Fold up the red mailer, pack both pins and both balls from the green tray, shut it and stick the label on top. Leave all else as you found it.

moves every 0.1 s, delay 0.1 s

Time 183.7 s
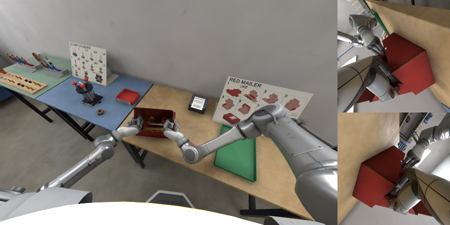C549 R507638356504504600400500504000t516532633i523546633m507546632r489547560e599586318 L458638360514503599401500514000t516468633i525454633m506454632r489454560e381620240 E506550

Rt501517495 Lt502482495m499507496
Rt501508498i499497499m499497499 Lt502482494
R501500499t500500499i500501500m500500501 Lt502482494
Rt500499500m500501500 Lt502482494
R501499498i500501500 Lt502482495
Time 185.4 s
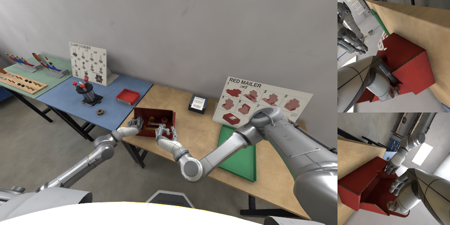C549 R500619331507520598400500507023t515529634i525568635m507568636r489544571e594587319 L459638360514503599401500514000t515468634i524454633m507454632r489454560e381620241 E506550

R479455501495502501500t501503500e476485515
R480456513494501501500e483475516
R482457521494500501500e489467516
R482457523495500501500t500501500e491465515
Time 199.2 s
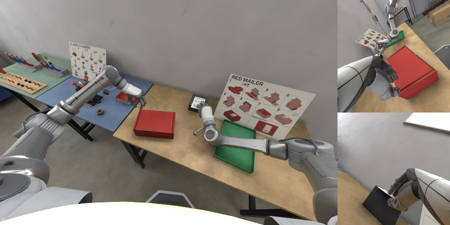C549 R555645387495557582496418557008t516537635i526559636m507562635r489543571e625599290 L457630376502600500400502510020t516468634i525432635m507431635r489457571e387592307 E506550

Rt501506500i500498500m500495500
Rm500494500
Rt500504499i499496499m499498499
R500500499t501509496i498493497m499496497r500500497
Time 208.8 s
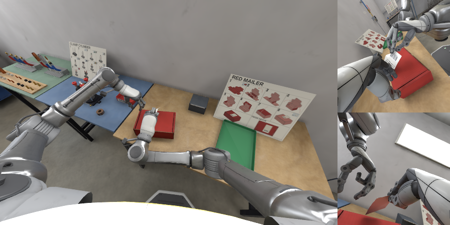C549 R482624356513545588526413541000t517543634i525552635m507553634r489547560e555627289 L455630372502600500400502510033t514474634i525425635m507425635r489457571e385592304 E506550

R506514488499500499500t498513496i499496499 L523502497
R506514490498500498500t498513496 L531504496
R505514491497500498500t497512496 L536506495
R504514492496500497500t497511496 L538508494
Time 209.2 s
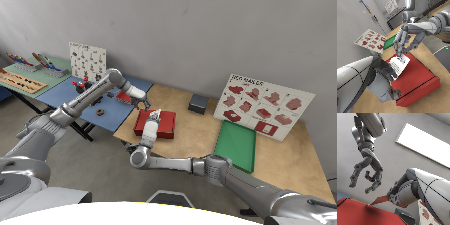C549 R484630352514547587524413543000t518545634i526553636m507553634r489547560e557630285 L466632371502600500400502510033t514474634i525425635m507425635r489457571e390595308 E506550

R503514492495500497500t497511496i498494498 L538508495
R503514493495500496500t497511496 L537508495
R502512494495500496500t497511496 L533510495
R501507496t497511496 L522511496
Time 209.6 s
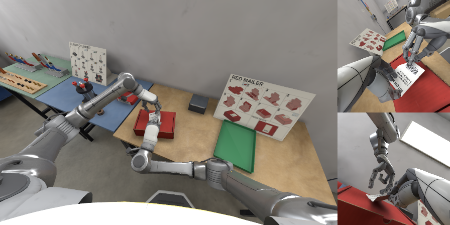C549 R485636349517552584519415549000t518545634i526553635m507553634r489547560e558631282 L481636370502600500400502510033t514474634i525425635m507425635r489457571e399599311 E506550

Rt497511496 L510512498
Rt497511496 L504512498
R501499499t497511496 L503512498
Rt497511496 L502507498
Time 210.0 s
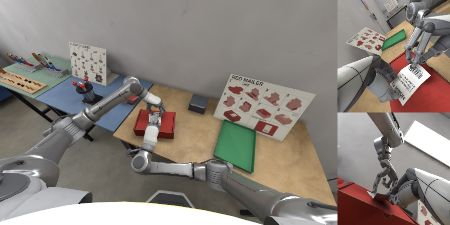C549 R485637349517553583519415550000t518545634i526553635m507553634r489547560e558632282 L484641370502600500400502510033t514475634i525425635m507425635r489457571e401602311 E506550

Rt497511496
Rt497511496
Rt497511496
Rt497511496
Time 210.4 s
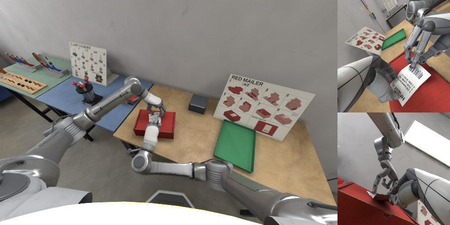C549 R485637349517553583519415550000t518545634i526553635m507553635r489547560e558632282 L484641370501600500400501510034t514475634i525425635m507425635r489457571e401602312 E506550

Rt497511496
Rt497511496 Lt500499500
R501499500t497510496
Rt496510496
Rt496510496
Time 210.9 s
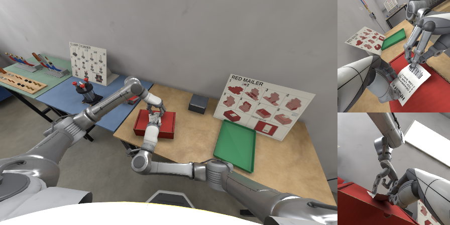C549 R485637349517553583519415550000t518545634i526553635m507553635r489547560e558632282 L484641370501600500400501510033t514475634i525425635m507425635r489457571e401602312 E506550

Rt496511496
Rt496511496 Lt500499500
Rt496511496 L500500499
Rt496511496 L499493499
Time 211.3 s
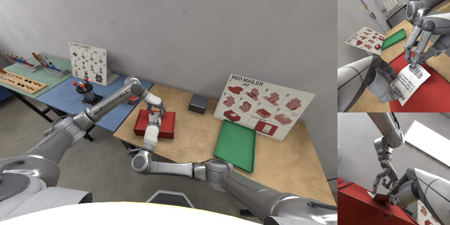C549 R485637349517553583519415550000t518544634i526553635m507553634r489547560e558632282 L484641370501600500400501510033t514474634i525425635m507425635r489457571e401602312 E506550

R499499499500502500500t496511496 L498489499t500499500
R495499498500504500500t496511496 L497490499
R491500497500506500500t496511496 L495494499
R489500498500507500500t496511496 L495497499t500501500
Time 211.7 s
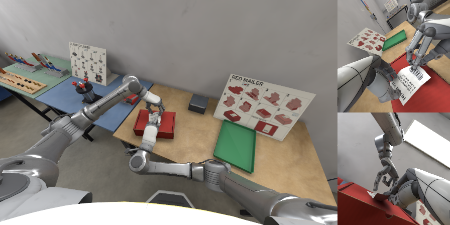C549 R483637349521553582522415549000t518544634i526553635m507553634r489547560e552632281 L482638370502600500400502510032t515474634i525425635m507425635r489457571e399600311 E506550

R491500498500506500500t496511496 L496501500
Rt496511496 L499506500
R500499499t496511496 L501509499
Rt496511496 L502510498
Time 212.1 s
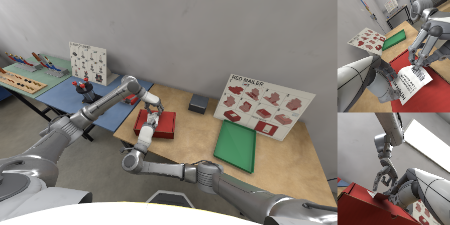C549 R481637348526553581524415548000t518544634i526553635m507553634r489547560e547631279 L482640370502600500400502510033t514475634i525425635m507425635r489457571e400601310 E506550

R501499499500500500500t496511496 L501508499
Rt496511496
Rt496510496
Rt496510496
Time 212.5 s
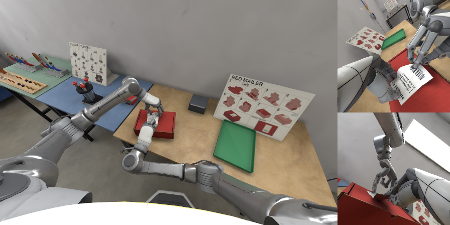C549 R481637349526553581524415548000t518544634i526553635m507553635r489547560e547631280 L481641370501600500400501509033t515474634i525425635m507424635r489457571e400601311 E506550

Rt496510496
Rt498505498i499497499m500499499 Lt499504501i500497500m500496500
Rt500501500i500501500m500500501 L502504498t499505501
Rt500499500m500501500
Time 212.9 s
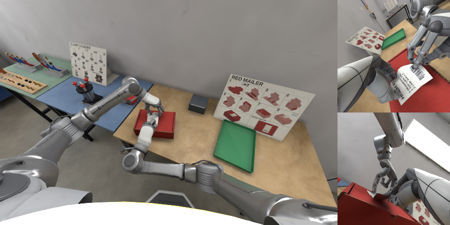C549 R481637349526553581524415548000t517544634i526553635m507554635r489547560e547631280 L482641370501600500400501509036t514475634i525423635m507422635r489457571e400601311 E506550

Rm500501500 L502504499t499505501m500499500
Rt500499500i500502501 Lt499505501
Ri500504501m500502500 Lm500501500
Rt499496500i501509502m500505500
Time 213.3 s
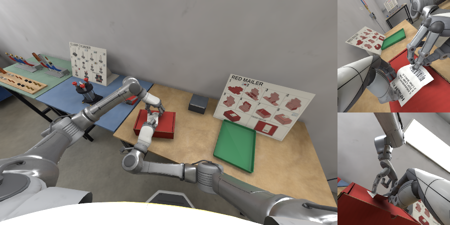C549 R481637349526553581524415548000t517542634i526553635m507555635r489547560e547631280 L482641370501600500400501509039t514476634i525422635m507421635r489457571e400601311 E506550

Rt498490500i501514499m500510500r500498505
Rt498487499i500519498m500511500r500497507 Lt499505501
Rt498487500i500513500r500498508
R500499499t498490499i500505500r500499506
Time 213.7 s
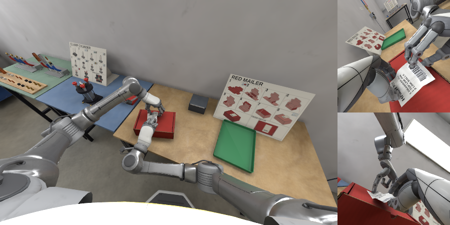C549 R481637349526553581524415548021t515531633i526569634m507566635r489544567e547631280 L482641370501600500400501509038t514477634i525422635m507422635r489457571e400601311 E506550

R499499491t499497501i500502501m500501501r500499505
R497498481t500503501i500497500e498502496 Lt499505500
R496497474t501507500i499497500m500498500r500500501e498503494
R497495472t501512497i499493498m499496498r500500497e499502496
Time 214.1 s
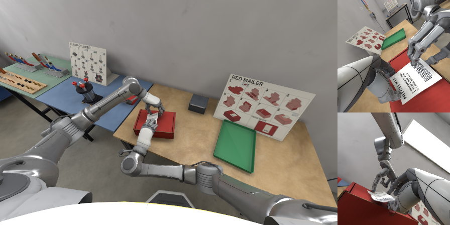C549 R480637343526553581524415547020t515531634i526568636m507567636r489543571e547632278 L482641370501600500400501509040t514479634i525422635m507422635r489457571e400601311 E506550

R507493468499498500500t500502500i500499500m500501500r500501500e512505495
R518490465499495499500r500500501e527510489 L500504498
R526489465499493499500e537515479 L500504496t500498500m500501500
R529488468499492499500t500498501i500501500m500501500e539516471 L500504493t500493499i500502500m500503499r500500498
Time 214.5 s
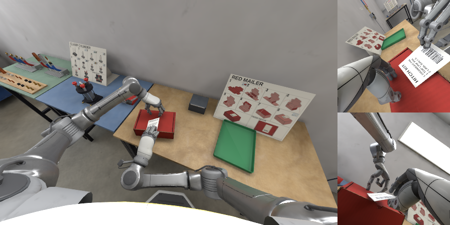C549 R485633330521554582520416550017t516534634i526567636m507568635r489543571e556636273 L482641370501600501400501510041t514479634i525422635m507422635r489457571e400601311 E506550

R532488474499491499500t500499501e544514468 L500504485t501490499i500503500m500504499r500500497
R535488481499490498500e549510470 L500504478t501490499r500500497
R537488487499489498500e554503480 L500504475t500501501i500498501m500497501r500500502
R538489489499489498500e557495492 L500504475t499505501i500497500
